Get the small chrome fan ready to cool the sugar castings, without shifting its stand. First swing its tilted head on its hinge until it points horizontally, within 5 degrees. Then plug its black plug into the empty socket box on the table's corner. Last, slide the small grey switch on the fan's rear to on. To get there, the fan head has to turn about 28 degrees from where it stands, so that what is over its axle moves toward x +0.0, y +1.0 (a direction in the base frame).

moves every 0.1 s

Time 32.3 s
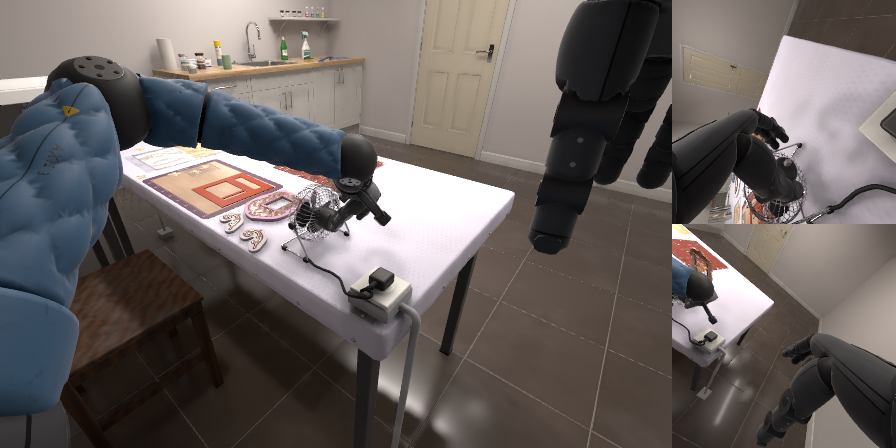C531 R538521295500600500566500575096t517487622i529606624m506607625r482607621e580485224 L509586398460586533436500423060t517491623i527415625m506415625r487459566e442518340

L494506503501505502500
hold
hold
hold
L508488492499492497500
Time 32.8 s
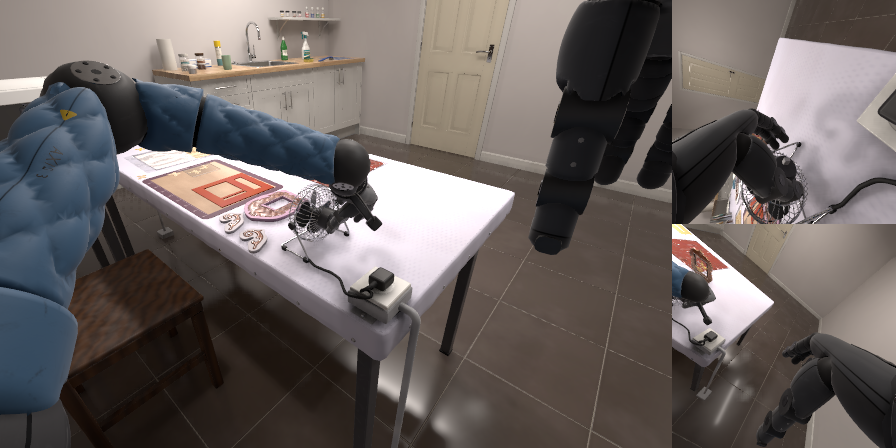C531 R538521295500600500566500575096t517487622i529606624m506607625r482607621e580485224 L508587399460585534434500425060t517491623i527415625m506415625r487459566e440519340

L516479485497484493500
L517482480498477489500
L512491479500472486500
L509497479501471485500e517502502
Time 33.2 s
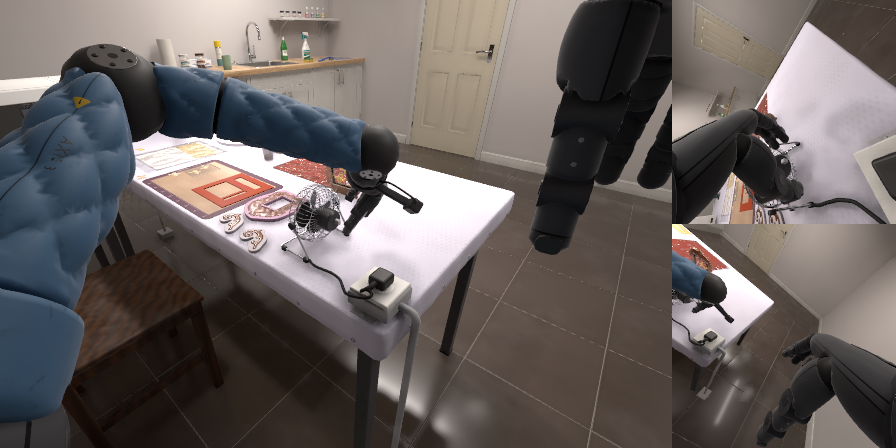C531 R538521295500600500566500575096t517487622i529606624m506607625r482607621e580485224 L514582391466592520462506407060t517491623i527415625m506415625r487459566e447515340

L508499478502471485500
L508501478503470485500
L508500478503470484500
L508501478502470484500
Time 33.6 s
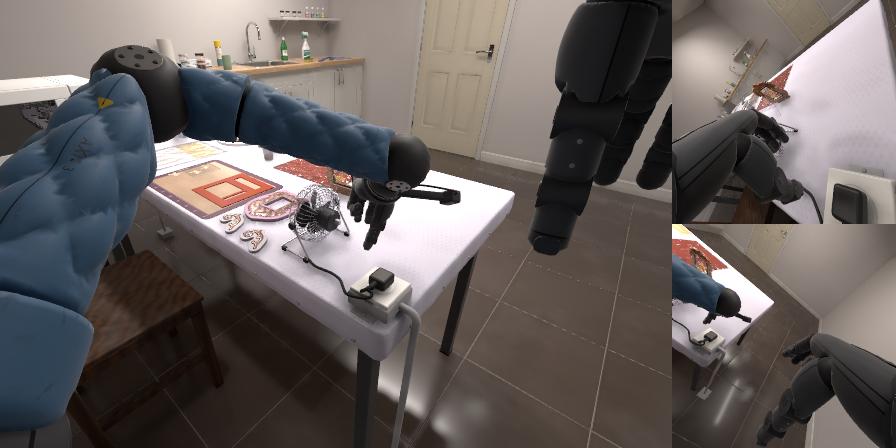C531 R538521295500600500566500575096t517487622i529606624m506607625r482607621e580485224 L518583382482598511509513401060t517491623i527415625m506415625r487459566e454515340

L507501478502470485500
L507501478502471485500
L507502478503471485500
L506507480503473486500
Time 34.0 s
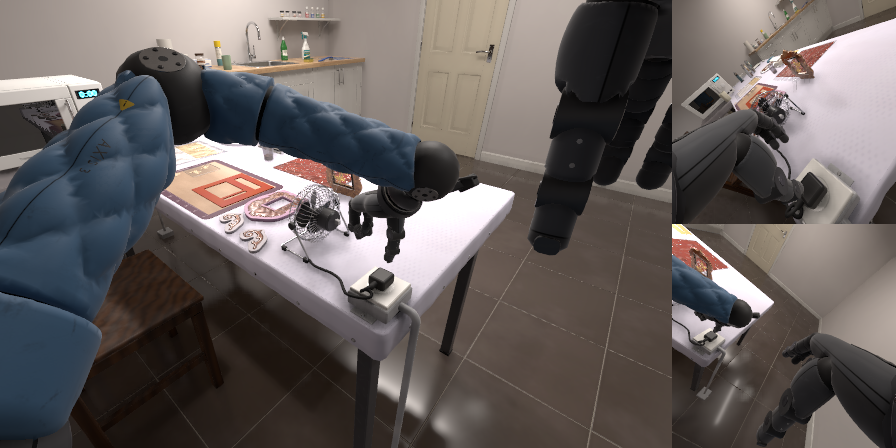C531 R538521295500600500566500575096t517487622i529606624m506607625r482607621e580485224 L522584373501599511554509416060t517491623i527415625m506415625r487459566e460516340

L505513483503477488500e514512503
L503517490502484492500e511514504
L501518496501491496500e510513503
L500510498
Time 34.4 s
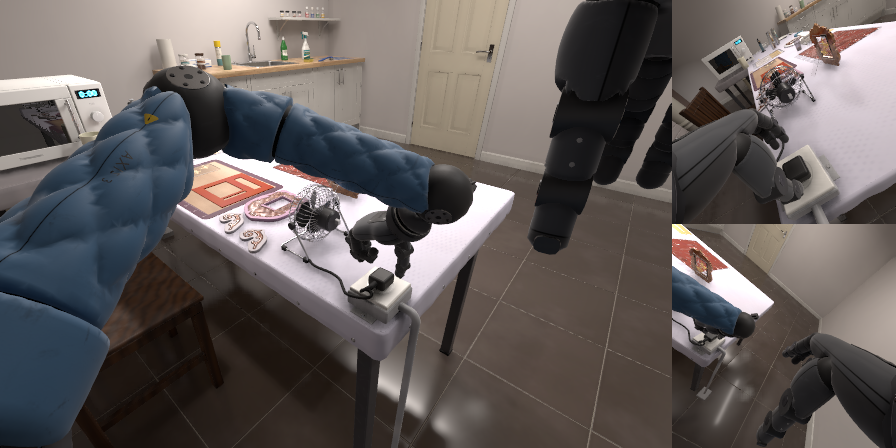C531 R538521295500600500566500575096t517487622i529606624m506607625r482607621e580485224 L523591368510598515574503433060t517491623i527415625m506415625r487459566e464520341

hold
L500498499
hold
hold
hold
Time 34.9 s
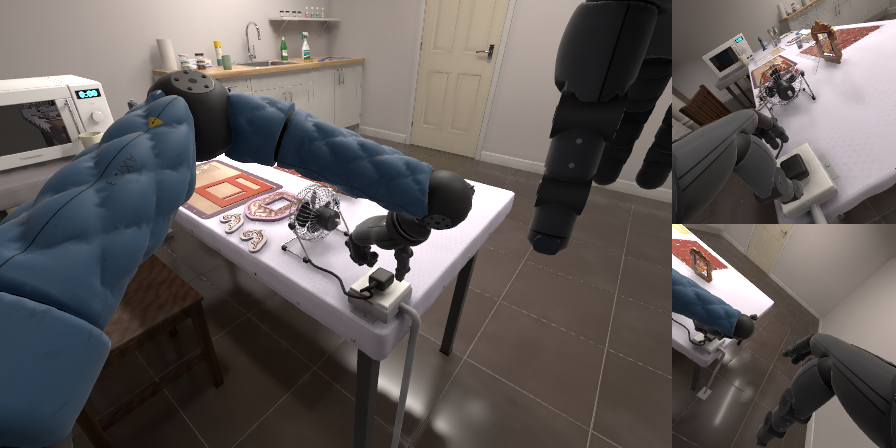C531 R538521295500600500566500575096t517487622i529606624m506607625r482607621e580485224 L524592368510598515574503433060t517491623i527415625m506415625r487459566e464521341

L500504499501500500500t500494500i499505500m500506500
L500510499t500488500i499511500m500511500
L500512499t500487500i499512500m500512500
L499510499t500489500i499512500m500512500
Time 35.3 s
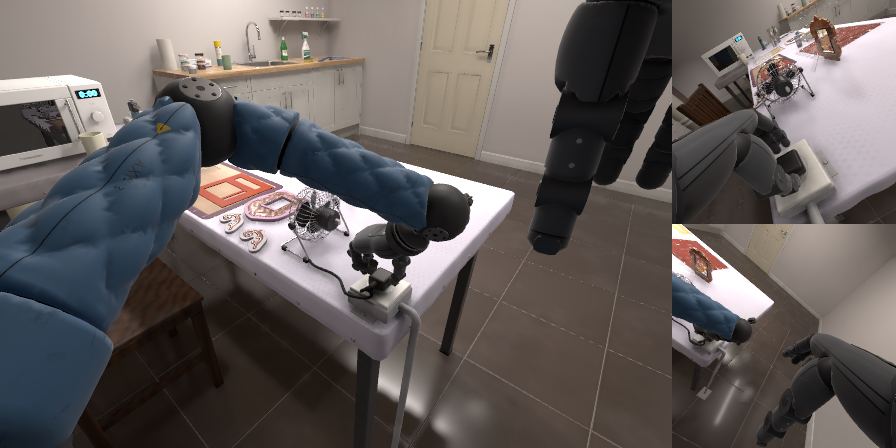C531 R538521295500600500566500575096t517487622i529606624m506607625r482607621e580485224 L524597368510598516574503433039t517481623i526426625m506426625r487459566e465523341

L499507498t500491500i499512500m500512500
L499504498t500499500i500501500m500501500
Lt501486497i500505498m500504498r500500498
L500501499t503470490i499512495m500510494r500500497
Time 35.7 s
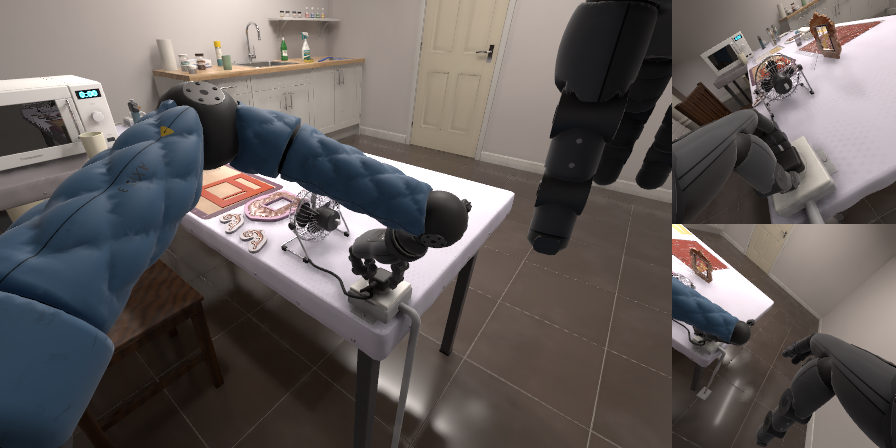C531 R538521295500600500566500575096t517487622i529606624m506607625r482607621e580485224 L524599368510598516574503433032t517478623i526430624m506430624r487459565e465524342

Lt504461485i499518494m500516493
Lr500500497
Lt505461485i498521494m500520493r500500497
Lt505461484
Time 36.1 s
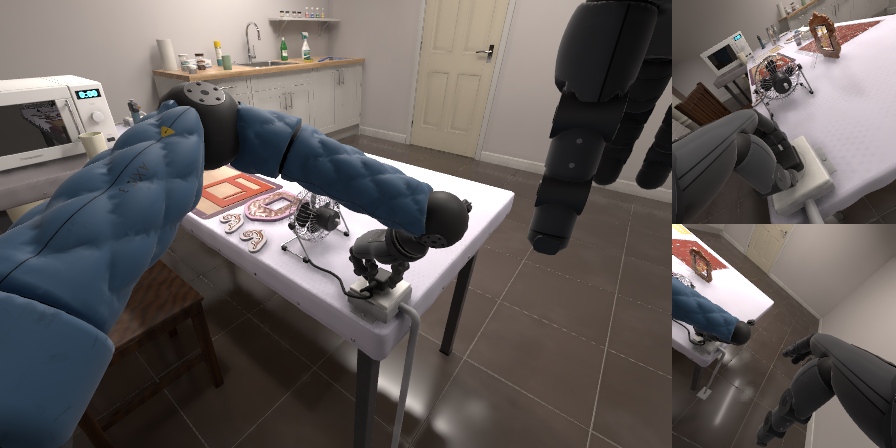C531 R538521295500600500566500575096t517487622i529606624m506607625r482607621e580486224 L524599368511598516574503433030t517477623i526431624m506431624r487459562e466524342

Lr500500497
Lm500519492
hold
Lr500499497
hold
